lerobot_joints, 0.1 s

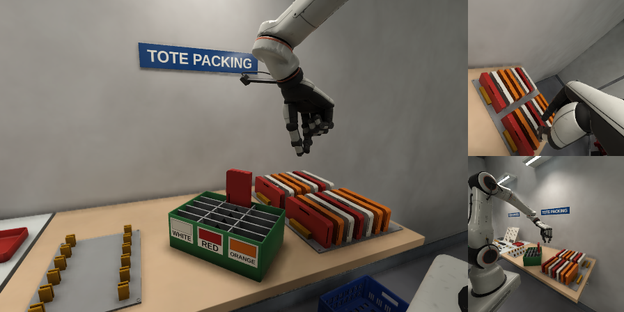R joints 3 6 111 -67 84 75, 515 -173 260, -13 -5 -99, 6 -100 4, 3, tips 21 48 176, 22 84 178, 9 62 105, -14 57 94, -31 56 85. Torso joints 542. Base. Camera 146 399 395, 74 -63 -24, -64 -77 2
{"j1.pos": 3.5, "j2.pos": 6.4, "j3.pos": 111.4, "j4.pos": -67.2, "j5.pos": 83.7, "j6.pos": 74.6, "grip.pos": 3, "thumb_x.pos": 21.3, "thumb_y.pos": 48.1, "thumb_z.pos": 176.5, "index_x.pos": 22.3, "index_y.pos": 83.8, "index_z.pos": 178.0, "middle_x.pos": 8.9, "middle_y.pos": 62.0, "middle_z.pos": 105.4, "ring_x.pos": -14.2, "ring_y.pos": 57.4, "ring_z.pos": 93.8, "little_x.pos": -30.6, "little_y.pos": 55.8, "little_z.pos": 84.6, "t1.pos": 541.6, "forward.pos": 0.0, "left.pos": 0.0, "turn_left.pos": 0.0}

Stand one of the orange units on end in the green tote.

{"j1.pos": 8.9, "j2.pos": 3.0, "j3.pos": 115.9, "j4.pos": -67.1, "j5.pos": 80.2, "j6.pos": 76.9, "grip.pos": 3, "thumb_x.pos": 20.7, "thumb_y.pos": 47.4, "thumb_z.pos": 176.5, "index_x.pos": 21.9, "index_y.pos": 84.3, "index_z.pos": 178.0, "middle_x.pos": 8.8, "middle_y.pos": 62.8, "middle_z.pos": 105.4, "ring_x.pos": -14.2, "ring_y.pos": 57.4, "ring_z.pos": 94.4, "little_x.pos": -30.2, "little_y.pos": 55.8, "little_z.pos": 85.2, "t1.pos": 541.6, "forward.pos": -0.2, "left.pos": 0.1, "turn_left.pos": 0.0}
